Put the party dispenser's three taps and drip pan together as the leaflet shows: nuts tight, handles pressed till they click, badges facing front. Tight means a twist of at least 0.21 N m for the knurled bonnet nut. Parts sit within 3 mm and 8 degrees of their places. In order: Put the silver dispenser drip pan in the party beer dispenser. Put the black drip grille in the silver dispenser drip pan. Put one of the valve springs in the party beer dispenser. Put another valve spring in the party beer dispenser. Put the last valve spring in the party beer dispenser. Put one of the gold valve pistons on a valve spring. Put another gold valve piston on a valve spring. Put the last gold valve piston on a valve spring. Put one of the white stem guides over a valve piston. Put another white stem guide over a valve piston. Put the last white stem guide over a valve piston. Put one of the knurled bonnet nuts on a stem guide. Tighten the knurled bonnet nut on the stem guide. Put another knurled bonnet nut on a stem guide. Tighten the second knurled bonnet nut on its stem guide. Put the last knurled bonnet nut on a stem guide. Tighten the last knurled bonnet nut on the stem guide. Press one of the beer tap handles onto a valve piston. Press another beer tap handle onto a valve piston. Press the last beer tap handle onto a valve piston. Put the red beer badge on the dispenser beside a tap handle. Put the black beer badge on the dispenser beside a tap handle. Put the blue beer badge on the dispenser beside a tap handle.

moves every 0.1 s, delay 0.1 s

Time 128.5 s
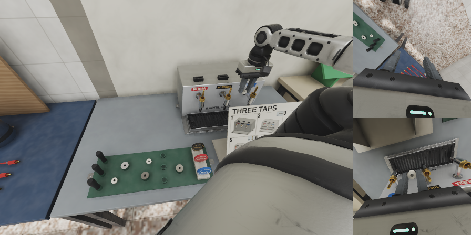C547 R575596372499600500401499486022e604536306 L394555222500600500426500432061e395527154 E458547

R538485521
R530488517
R521491512
R511496507
hold
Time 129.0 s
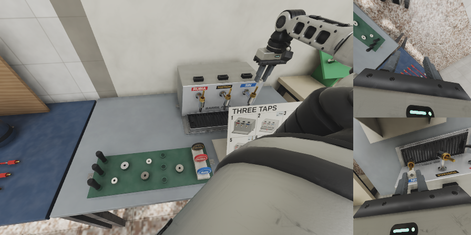C547 R591589381500600500401500486022e602536310 L394555222500600500426500432061e395527154 E458547

hold
R500500500
R500501500
R501508500
R501515500
R500516500
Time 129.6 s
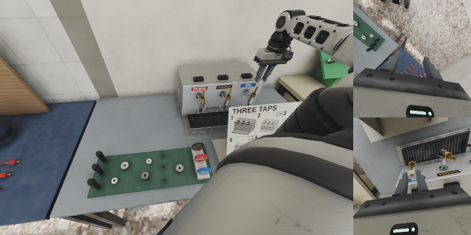C547 R592591382500600500401500486022e601536310 L394555222500600500426500432061e395527154 E458547

R500513500
R500507500
hold
hold
R499509500
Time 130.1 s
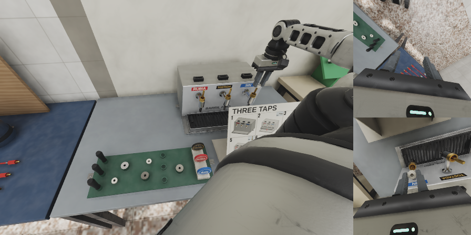C547 R592596382500600500401500486022e601536310 L394555222500600500426500432061e395527154 E458547

R499519500e498504502
R500522500
R500519500
R500512500
R500506500500497500500
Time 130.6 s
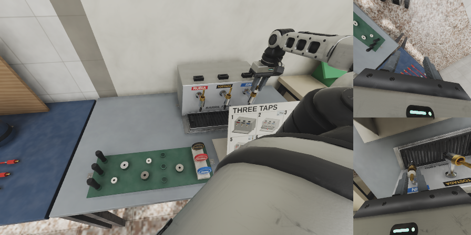C547 R591604382500600500401500486022e601536311 L394554222500600500426500432061e395526154 E458547

R500502500500480500500
R500500501500469500500
R499500501500494500500
R499500500500528500500
R499500499500544500500
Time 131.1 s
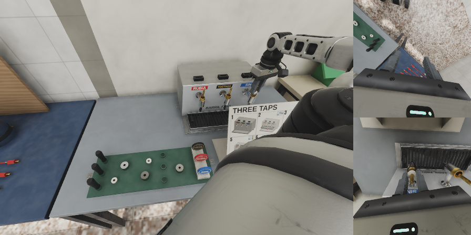C547 R591606382500600500406500465022e600536312 L394554222500600500426500432061e395526154 E458547

R500500499500541500500
R501500499500508500500
R501500500500472500500
R501500500500455500500
R501500500500459500500
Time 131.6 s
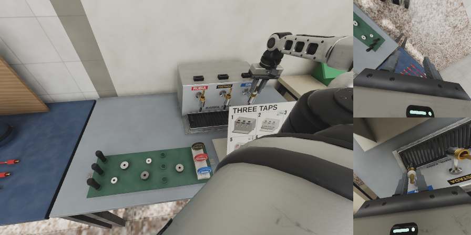C547 R591606382500600500400500493022e600535312 L394554222500600500426500432061e395526154 E458547

R501500501500493500500
R500500501500528500500
R500500501500545500500e500503501 Le499500500
R500500501500541500500
R499500500500508500500
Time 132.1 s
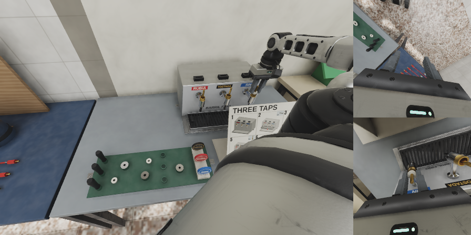C547 R592606382500600500400500498022e600536312 L394555222500600500426500432061e395527154 E458547

R500501500500475500500
R500501500500475500500
R500501500500490500500
hold
hold
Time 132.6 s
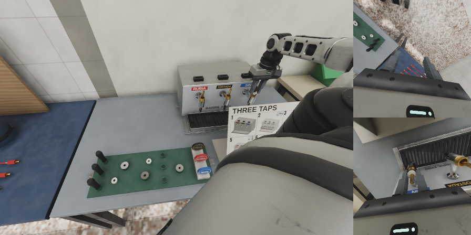C547 R591606382500600500401500486022e600536312 L394555222500600500426500432061e395527154 E458547

R500501500500500500510
R500499500
R500489500
R499477499
R494466496
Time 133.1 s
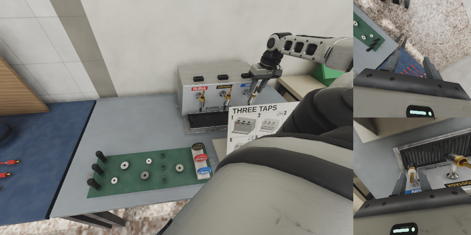C547 R591605382500600500401500486032e600536312 L394555222500600500426500432061e395527154 E458547

R487463493
R473478487e506503492 Le500499500
R460497480
R455511477
R456517477
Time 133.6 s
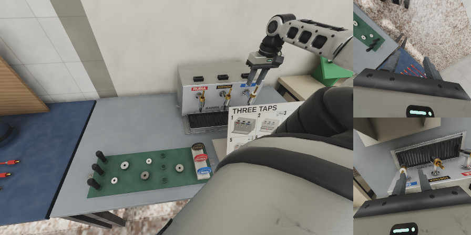C547 R580592376500600500401500486032e603537307 L394555222500600500426500432061e395527154 E458547

R455520477
R455520477
R455519478
R456519478
R456519478
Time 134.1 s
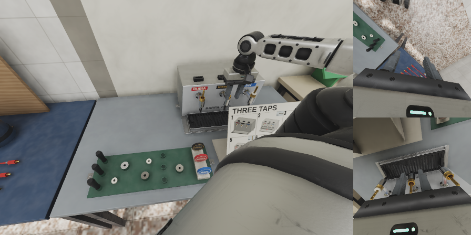C547 R556602363501600500401501486032e602536309 L394555222500600500426500432061e395527154 E458547

R456519477500500500503
R456519477
R456519478
R456519478
R456518478e472503525
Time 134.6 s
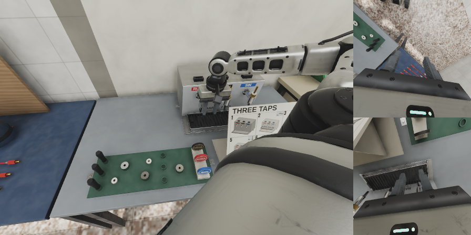C547 R532613350501600500401501486035e594537319 L394555222500600500426500432061e395527154 E458547

R456518478e468502526
R456519477500500501500e463505525
R456518478e461506523
R456518478
R456519478
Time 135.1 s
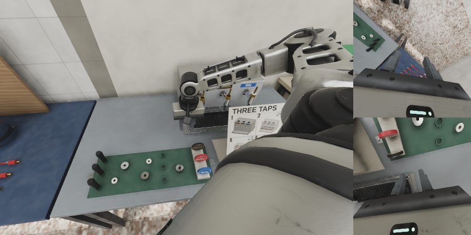C547 R509623338500600500401500486035e574540332 L394555222500600500426500432061e395527154 E458547

R456519478
R456518478
R456518477
R457518478e453513503
R460517480
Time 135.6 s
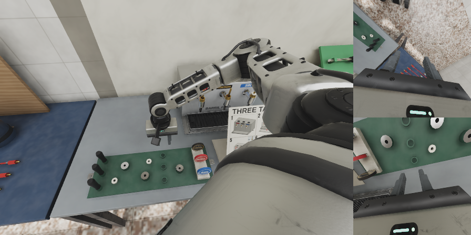C547 R485634325501600500401501486035e548548339 L394555222500600500426500432061e395527154 E458547

R468513484
R478509488
R489504494
R496501499
hold
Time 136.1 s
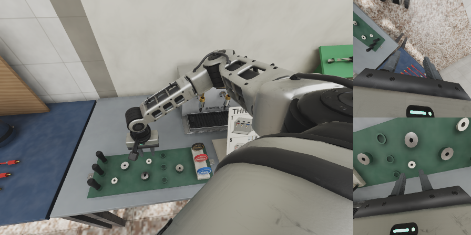C547 R470640317500600500401500486035e532553337 L394555222500600500426500432061e395527154 E458547

hold
R501507497
R501515494
R501520494
R501520496
